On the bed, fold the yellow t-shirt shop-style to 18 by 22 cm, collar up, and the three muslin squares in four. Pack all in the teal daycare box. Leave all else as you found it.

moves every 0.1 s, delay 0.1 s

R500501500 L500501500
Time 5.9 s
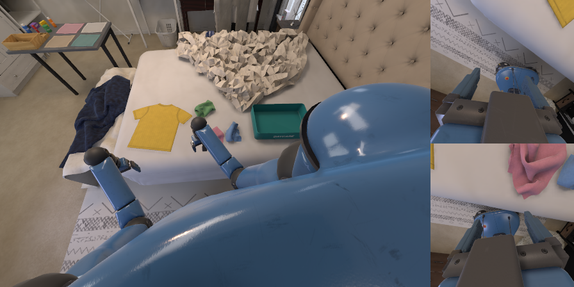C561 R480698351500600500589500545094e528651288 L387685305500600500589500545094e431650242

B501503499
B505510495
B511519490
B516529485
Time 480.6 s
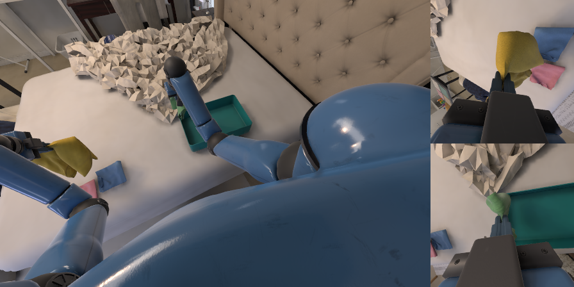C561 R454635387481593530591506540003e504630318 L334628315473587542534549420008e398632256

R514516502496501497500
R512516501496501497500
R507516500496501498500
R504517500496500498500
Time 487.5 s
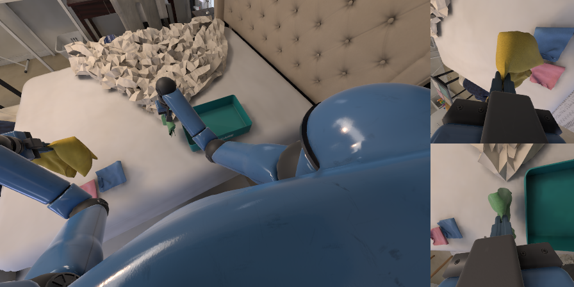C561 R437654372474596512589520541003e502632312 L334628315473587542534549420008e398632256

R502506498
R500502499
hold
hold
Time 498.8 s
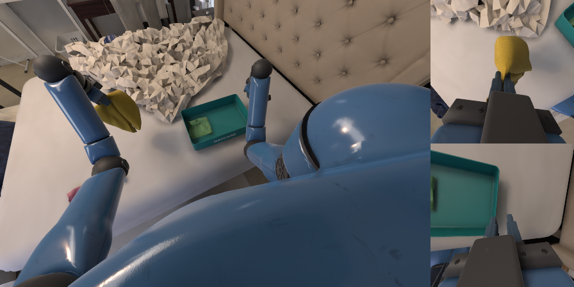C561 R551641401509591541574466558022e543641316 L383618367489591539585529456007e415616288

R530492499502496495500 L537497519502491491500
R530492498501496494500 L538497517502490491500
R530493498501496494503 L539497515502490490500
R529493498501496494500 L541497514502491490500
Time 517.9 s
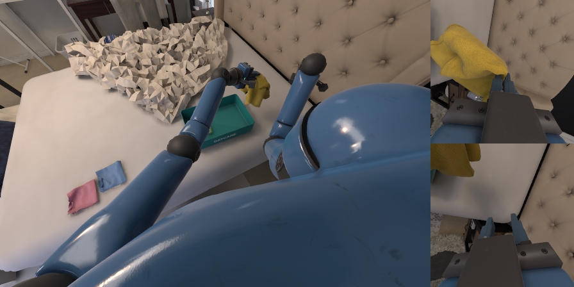C561 R600629396525586545541448575038e563637318 L550613403577534553528406519007e476601298

L498501499499501503500
L495500500499501505500
L494500499499502507500
L492500499499502509500
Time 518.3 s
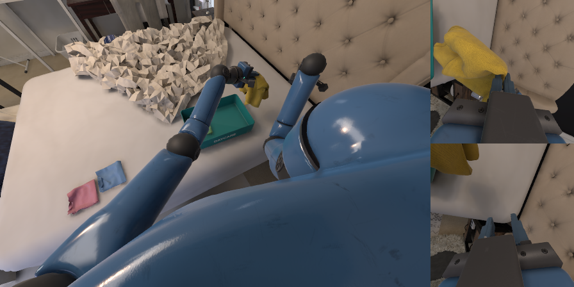C561 R600629396525586545541448575038e563637318 L549613403576540552535408520007e475600298

L491500498498502510500
L490500498498502510500
L490500498498502510500
L490500498497502510500
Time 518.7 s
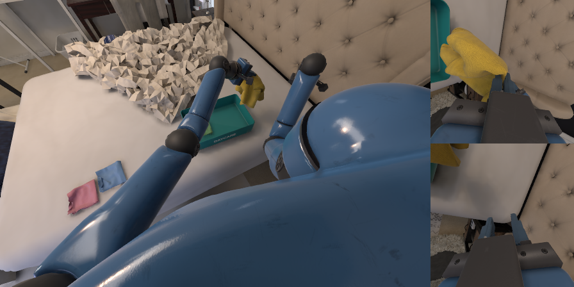C561 R600629396525586545541448575038e563637318 L545612402571552548548415521007e475596300

L490501497497502510500
L490501497498502511500
L490501497498502511500
L490500496497501511500
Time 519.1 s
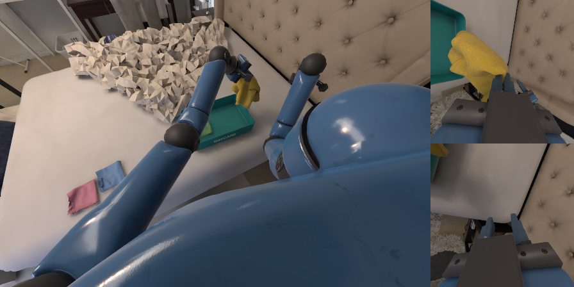C561 R600629396525586545541448575038e563637318 L541612401563564544562425522007e476592302

L489501496497501511500
L489501496497501510500
L489500496497501510500
L489501495497501511500
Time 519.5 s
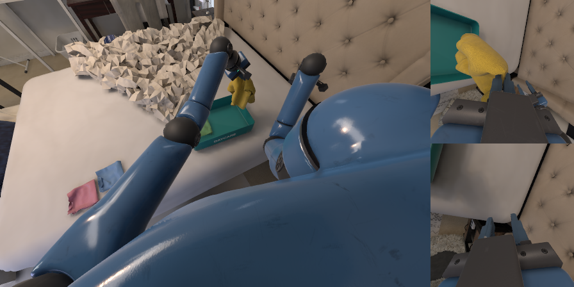C561 R600629396525586545541448575038e563637318 L536612400552575540573436524007e477587303

L489501495498501511500
L489501495498501510500
L491500496498500509500
L493500497498500506500
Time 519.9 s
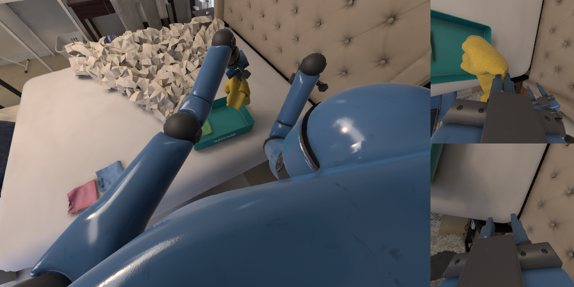C561 R600629396525586545541448575038e563637318 L531612398541584537582449525006e478582304

L496501497498500504500
L497501499
L499501499500500501500
hold
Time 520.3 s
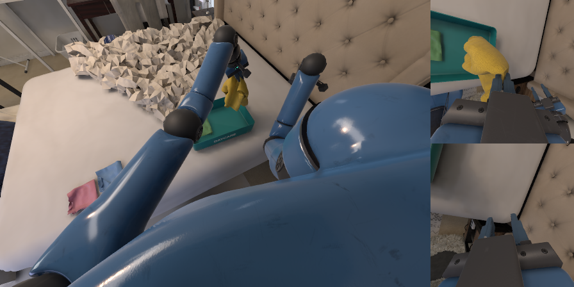C561 R600629396525586545541448575038e563637318 L529612397536586535585454526006e479579304

hold
L500500500
hold
hold
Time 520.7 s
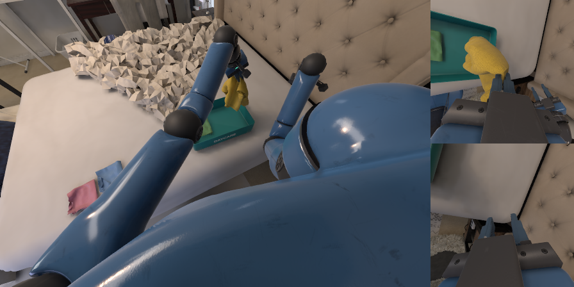C561 R600629396525586545541448575038e563637318 L529612397536586535585454526006e479580304

hold
hold
hold
hold
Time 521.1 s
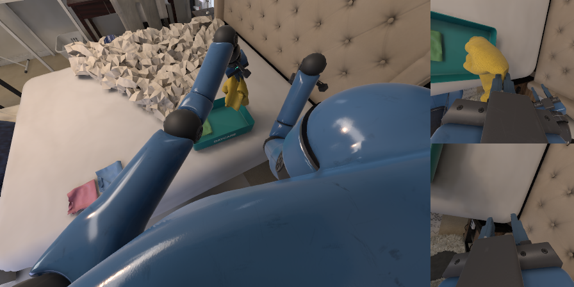C561 R600629396525586545541448575038e563637318 L529612397536586535585454526006e479580304

hold
hold
hold
hold
hold
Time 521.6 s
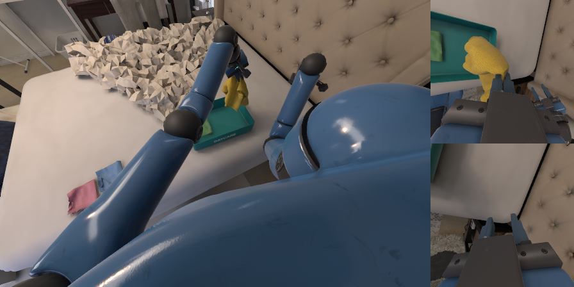C561 R600629396525586545541448575038e563637318 L529612397536586535585454526006e479580304

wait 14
L497501499501501502500
L493501497501503503500
L488501495502505505500
L483501494503506507500
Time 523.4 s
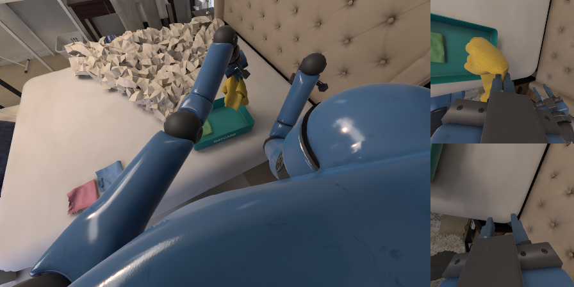C561 R600629396525586545541448575038e563637318 L528612397535587535586455524006e478581304

L479502493504508508500
L477502492504509508500
L477502491504508509500
L477501491504508509500
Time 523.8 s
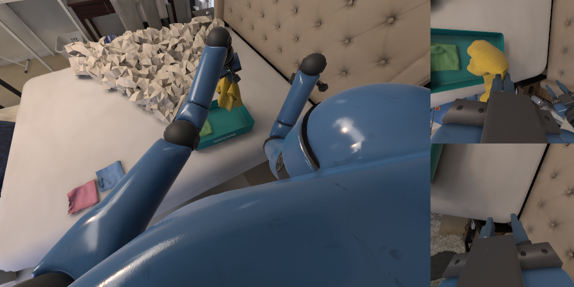C561 R600629396525586545541448575038e563637318 L519613394530588537593464511006e476590302

L478501491504509509500
L478501491505509510500
L479502490505508510500
L479502490504508509500
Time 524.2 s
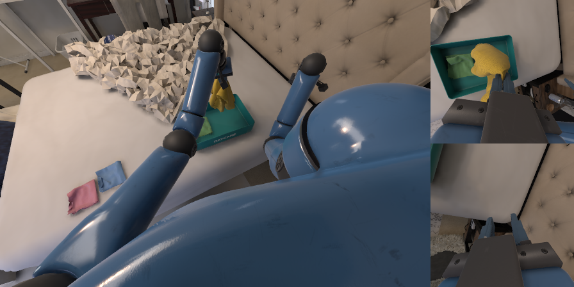C561 R600629396525586545541448575038e563637318 L509613390522589540597477497006e473599300

L479502489504508509500
L478502489504508510500
L479502489504508510500
L480502489505508509500
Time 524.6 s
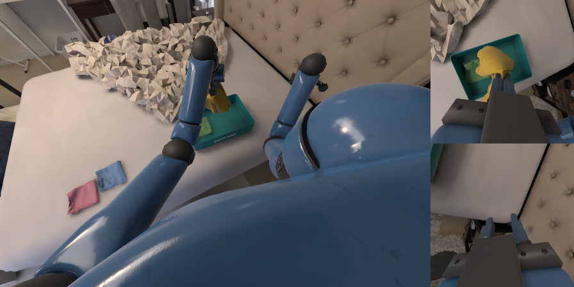C561 R600629396525586545541448575038e563637318 L500613385515589543598492483006e470607297

L480502488505508510500
L480502489505508510500
L480502489505508510500
L480502489506509510500
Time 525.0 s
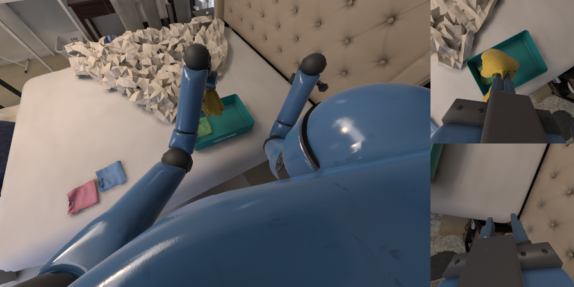C561 R600629396525586545541448575038e563637318 L491614381508587549596507471006e468614293

L480502489506509510500
L480502489505508510500
L481502488505508510500
L481502488505508510500
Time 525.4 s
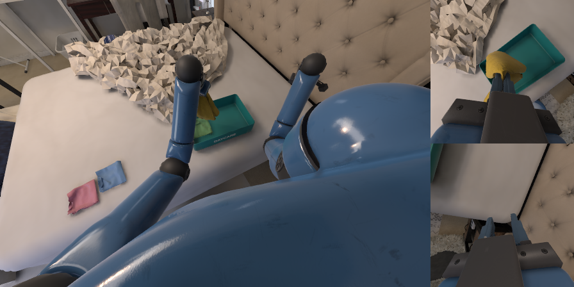C561 R600629396525586545541448575038e563637318 L482614376502583556589524460006e465622287

L481503487505507510500
L481503486505507510500
L481503485504507509500
L481503484504506509500
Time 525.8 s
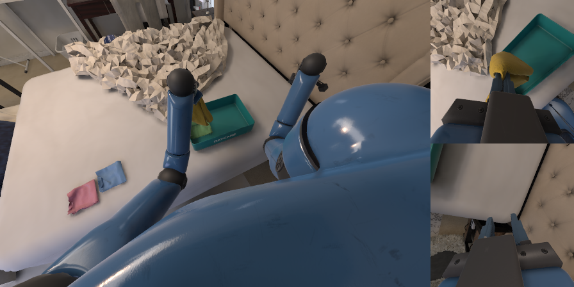C561 R600629396525586545541448575038e563637318 L474615370497578562579540453006e461629281

L481503482503506510500
L482504480502506510500
L481505478502505510500
L480506476502505510500
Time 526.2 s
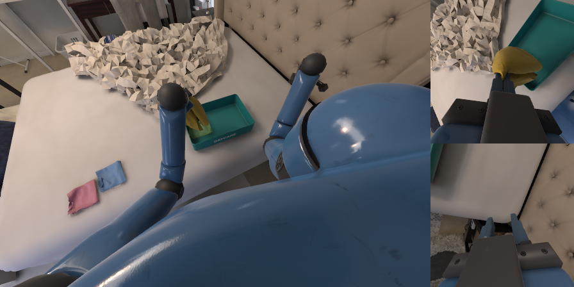C561 R600629396525586545541448575038e563637318 L465616362492575566567553448006e458635274

L479508475502504510500
L479509473501504511500
L480511471500504511500
L480512470500503510500
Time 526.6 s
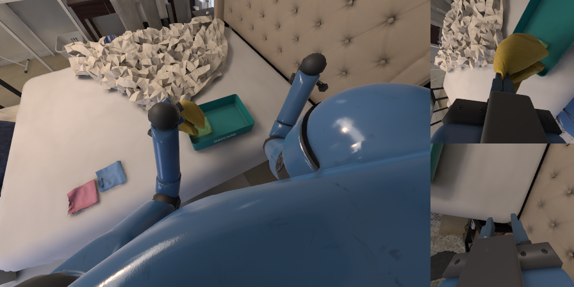C561 R600629396525586545541448575038e563637318 L456619351486571569554564445006e455642264

L480513471501503510500
L481514471500502509500
L483515472500502507500
L485516474500501506500
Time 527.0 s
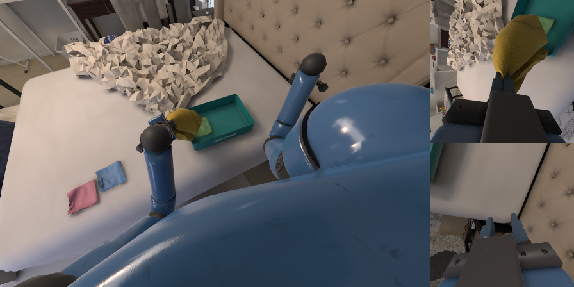C561 R600629396525586545541448575038e563637318 L448624338479568570541571443006e451649249

L488518474499501506500
L491520475499501505500
L494521477499500503500
L496520479499500502500
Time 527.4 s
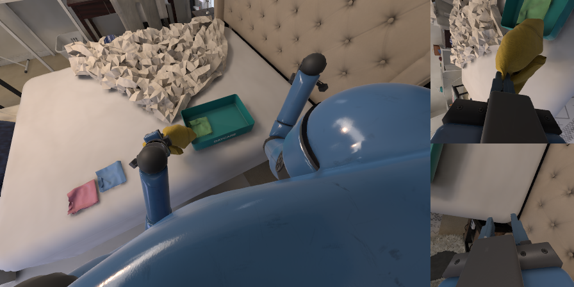C561 R600629396525586545541448575038e563637318 L442631327475566570534574442006e447653233

L498516485499500502500
L499511491
R500501500 L500505496
hold
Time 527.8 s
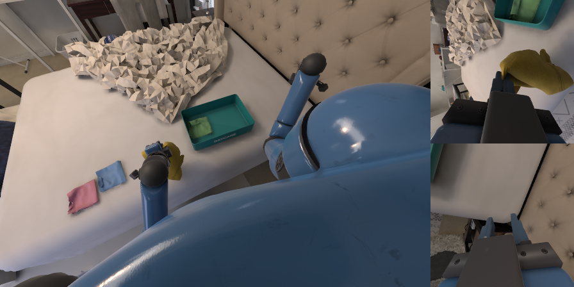C561 R600629396525586545541448575038e563637318 L441638320473567570532574441006e445654221

L500501500
hold
hold
hold
